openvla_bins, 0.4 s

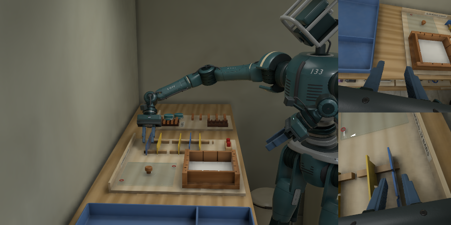R -96 129 1943, -4 93 -37, -100 -1 9, 28. L 322 100 1341, -73 58 37, 26 -27 93, 40. Base. Camera 702, -2 -96 -27

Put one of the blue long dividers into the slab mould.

128 135 130 128 128 128 66 128 128 128 128 128 128 94 128 128 128
